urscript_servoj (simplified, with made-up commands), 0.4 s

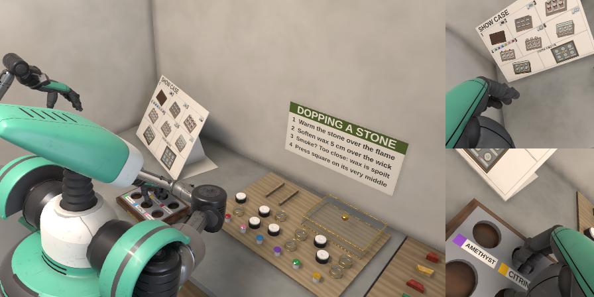R joints 87 -11 -93 84 43 -98 103, 436 185 33, 1 -1 -100, 98 -18 1, 20, tips 15 28 125, 24 63 125, 7 62 126, -10 43 56, -22 41 51. L joints -50 75 107 115 96 -100 11, 331 462 325, 0 0 -100, -100 0 0, 96, tips 15 12 123, 21 -106 124, 4 -106 125, -13 -107 122, -28 -104 102. Torso joints 230. Base. Camera -309 -637 932, 69 49 -53, 59 -81 1
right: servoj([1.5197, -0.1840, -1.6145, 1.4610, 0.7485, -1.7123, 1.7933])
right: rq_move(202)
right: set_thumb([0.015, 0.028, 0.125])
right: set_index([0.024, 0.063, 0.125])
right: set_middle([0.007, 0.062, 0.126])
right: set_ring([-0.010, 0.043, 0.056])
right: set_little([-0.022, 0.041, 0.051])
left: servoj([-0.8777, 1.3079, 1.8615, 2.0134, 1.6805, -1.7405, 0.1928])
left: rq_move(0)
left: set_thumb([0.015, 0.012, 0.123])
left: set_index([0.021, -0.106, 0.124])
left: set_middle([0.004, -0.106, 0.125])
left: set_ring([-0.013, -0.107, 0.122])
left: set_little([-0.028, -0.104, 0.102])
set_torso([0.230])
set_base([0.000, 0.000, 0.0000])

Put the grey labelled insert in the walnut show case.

right: servoj([1.5208, -0.1846, -1.6137, 1.4614, 0.7485, -1.7136, 1.7932])
right: rq_move(185)
right: set_thumb([0.015, 0.025, 0.125])
right: set_index([0.024, 0.067, 0.125])
right: set_middle([0.006, 0.065, 0.126])
right: set_little([-0.021, 0.042, 0.051])
